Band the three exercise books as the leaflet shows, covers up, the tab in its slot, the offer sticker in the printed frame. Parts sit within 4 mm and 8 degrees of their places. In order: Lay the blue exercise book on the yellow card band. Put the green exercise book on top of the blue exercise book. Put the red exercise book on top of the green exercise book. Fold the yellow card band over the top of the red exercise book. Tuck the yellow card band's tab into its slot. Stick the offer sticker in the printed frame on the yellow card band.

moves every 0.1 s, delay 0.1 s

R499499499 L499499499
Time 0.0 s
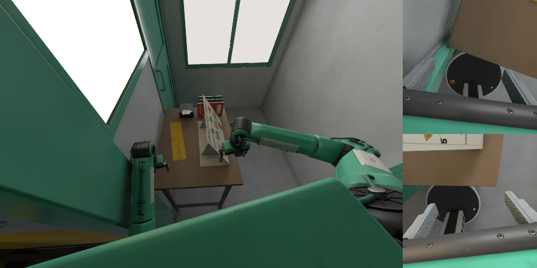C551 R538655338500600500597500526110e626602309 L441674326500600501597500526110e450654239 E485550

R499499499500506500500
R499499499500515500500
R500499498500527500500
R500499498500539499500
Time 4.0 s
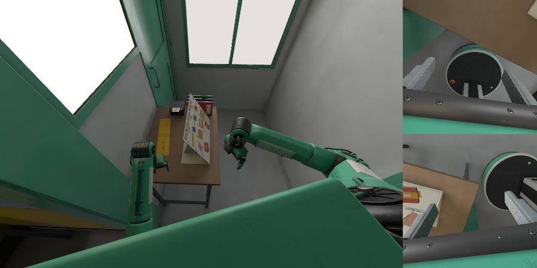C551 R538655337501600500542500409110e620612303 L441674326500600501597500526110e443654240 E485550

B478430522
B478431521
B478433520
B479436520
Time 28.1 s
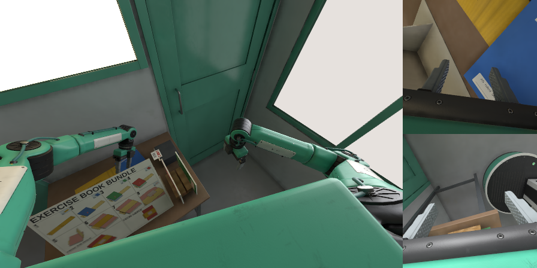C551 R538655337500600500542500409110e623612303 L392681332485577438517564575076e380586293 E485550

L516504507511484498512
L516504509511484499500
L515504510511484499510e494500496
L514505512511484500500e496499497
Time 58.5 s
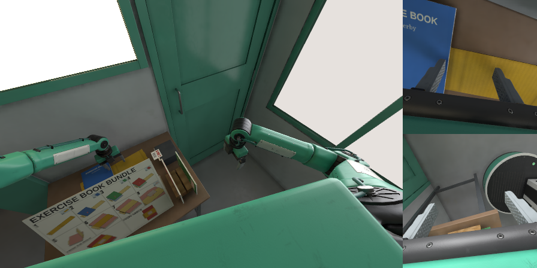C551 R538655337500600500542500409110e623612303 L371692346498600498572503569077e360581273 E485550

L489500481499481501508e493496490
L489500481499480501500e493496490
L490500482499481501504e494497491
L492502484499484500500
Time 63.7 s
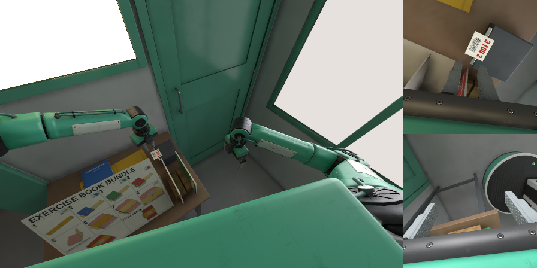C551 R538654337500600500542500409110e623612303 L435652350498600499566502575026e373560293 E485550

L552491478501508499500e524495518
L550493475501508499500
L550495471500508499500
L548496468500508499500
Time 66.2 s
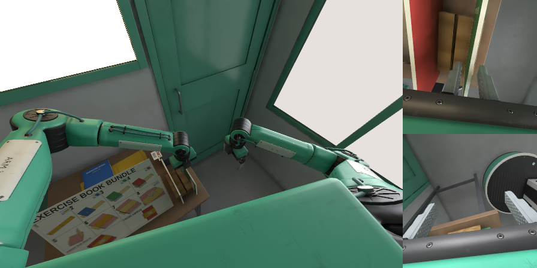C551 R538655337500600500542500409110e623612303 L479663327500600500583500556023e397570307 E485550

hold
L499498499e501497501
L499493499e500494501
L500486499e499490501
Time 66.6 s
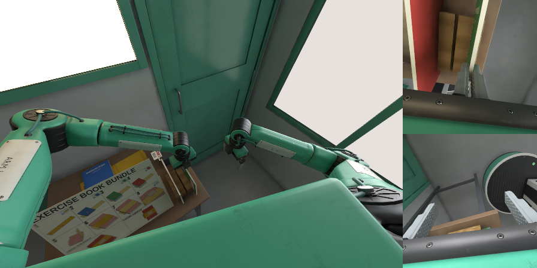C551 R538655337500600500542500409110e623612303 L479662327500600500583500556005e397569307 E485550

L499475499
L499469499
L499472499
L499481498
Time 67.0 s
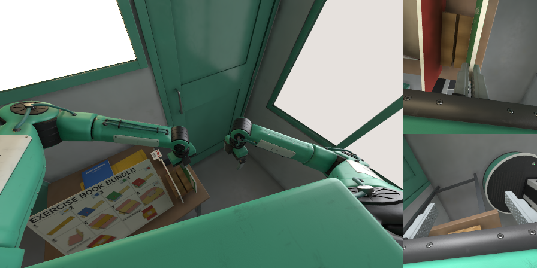C551 R538655337500600500542500409110e623612303 L479653327500600500583500556005e395563307 E485550

L499489499
hold
hold
hold
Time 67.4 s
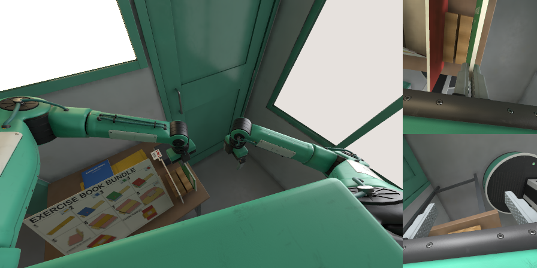C551 R538655337500600500542500409110e623612303 L479648327500600500583500556005e394561307 E485550

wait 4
L493488507
L486479518
L477480532e487486494
L471488541e490492495
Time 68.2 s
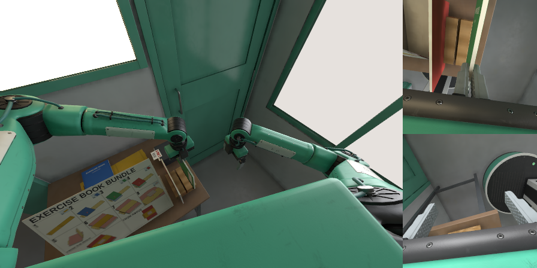C551 R537655337500600500542500409110e623612303 L476644330500600500583500556005e392558306 E485550

L468493546e491497495
L468494547e493500496
L468494547e497501499
L468493546500500501500e501502501
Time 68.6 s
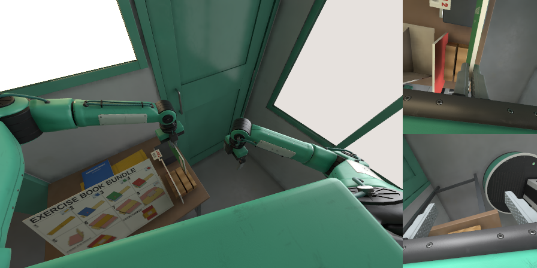C551 R538655337500600500542500409110e623612303 L464641349501600500583500556005e388556304 E485550

L468493544e504503502
L467494540500500502500e506503503
L462497525498499505500e503501502
L456501508495499508500
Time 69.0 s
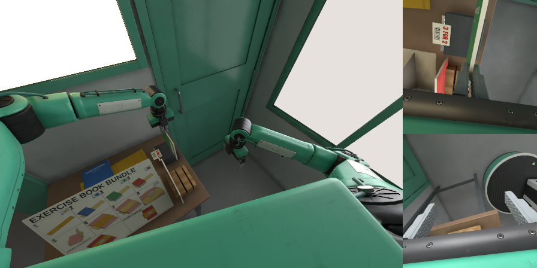C551 R538655337500600500542500409110e623612303 L450638368500600499583501556005e389557304 E485550

L449506490492498512500
L446508478490498515500e493498496
L445511473489498516500e493498497
L446512473489498516500e494501497
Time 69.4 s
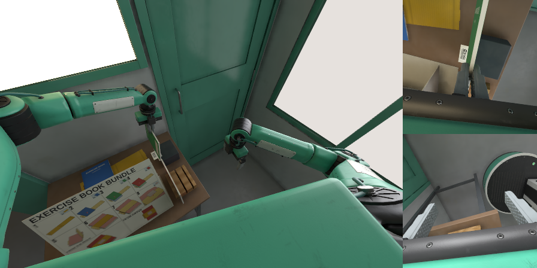C551 R538655337500600500542500409110e623612303 L430641366484598488580520557005e386556302 E485550

L447515473489498516500e496505498
L448517473489498516500e498508499
L449518473489498516500e499509499
L449520473489498515500e500514500
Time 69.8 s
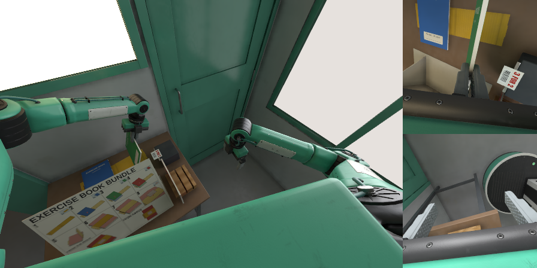C551 R538655337500600500542500409110e623612303 L408648355464589472571546553005e383557301 E485550

L450522474489498515500e501519500
L452524475489499514500e503522501
L454525476490499514500e505522501
L455525476490499514500e506528501
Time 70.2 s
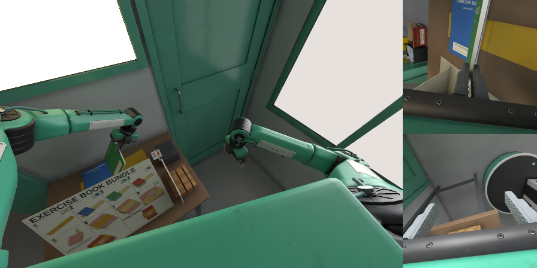C551 R538655337500600500542500409110e623612303 L387657345448574457558568546005e383563300 E485550

L456527477490499514500e504538496
L457527477490498513500
L465523481492498510500
L475516487494500508500
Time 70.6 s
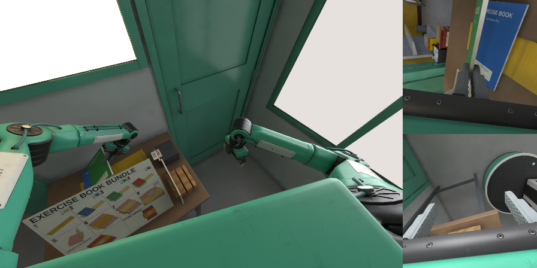C551 R538655337500600500542500409110e623612303 L368669335437555446542583536005e384577298 E485550

L488507493e505518499
L497502496499500502500
L500499498
hold
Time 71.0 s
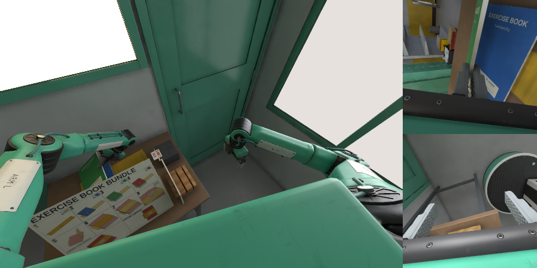C551 R538655337500600500542500409110e623612303 L362674332433547443536588531005e385583297 E485550

hold
hold
L501499499
hold
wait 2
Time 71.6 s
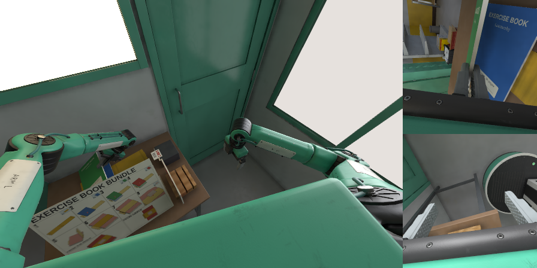C551 R538655337500600500542500409110e623612303 L362674332433547442536588531005e385583297 E485550

L500505498
L500510497500501500500
L500512497
L500510497500501500508
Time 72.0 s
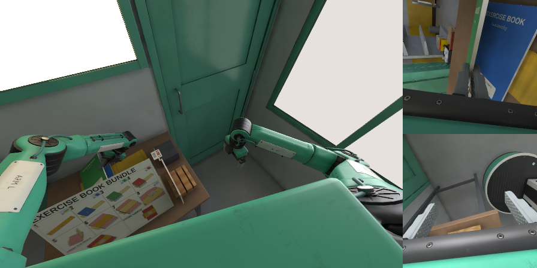C551 R538655337500600500542500409110e623612303 L362677332433547443536588531005e386585297 E485550

L500506497
L500501499500500500521
hold
hold
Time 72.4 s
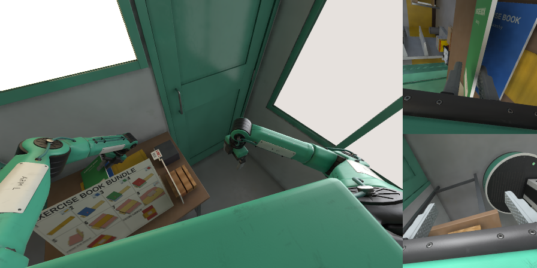C551 R538655337500600500542500409110e623612303 L362679331433547443536588530027e387588297 E485550

hold
L500499498500500500525
hold
hold
hold
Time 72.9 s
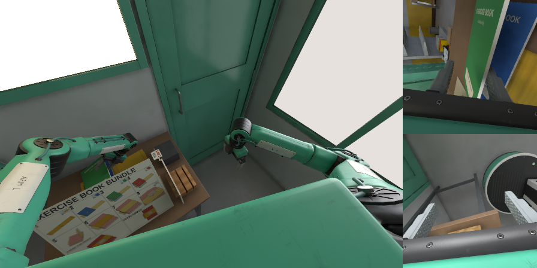C551 R538655337500600500542500409110e623612303 L362679331433547443536588530052e387588297 E485550

L499499499500500500525
hold
hold
hold
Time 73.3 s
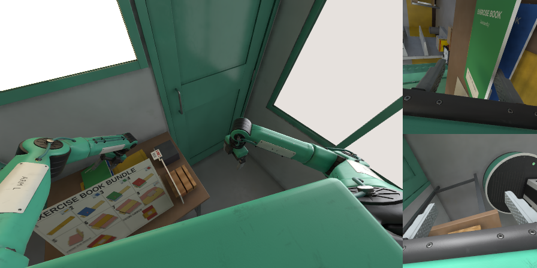C551 R538655337500600500542500409110e623612303 L361679331433547443536588530077e387588297 E485550

L501499499501500500524
hold
L500499498500500500500
hold
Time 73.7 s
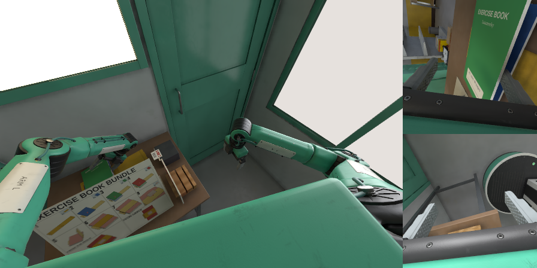C551 R538655337500600500542500409110e623612303 L362679331433548443536588531101e387588297 E485550

L500499499500500500505
hold
L501499500
L504499502
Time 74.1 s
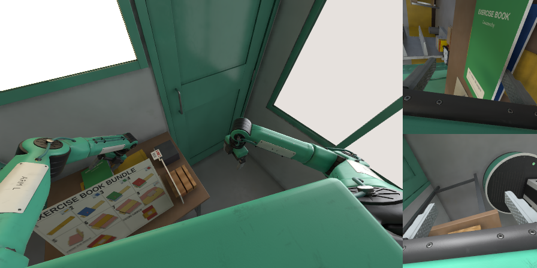C551 R538655337500600500542500409110e623612303 L362679331433547443536588531106e387588297 E485550

L507499504
L510499507
L512499508
L510499507
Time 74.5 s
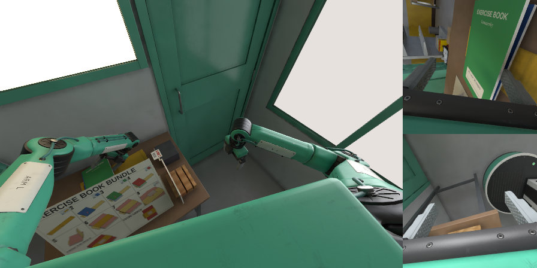C551 R538655337500600500542500409110e623612303 L364679333433547443536588531106e390589298 E485550

L506499504
L503499502
hold
L500499498
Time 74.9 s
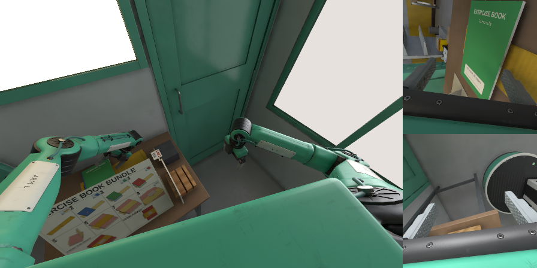C551 R538655337500600500542500409110e623612303 L367679336433547443536588531106e393590299 E485550

hold
hold
L500487499
L501476500500500500495e493481503
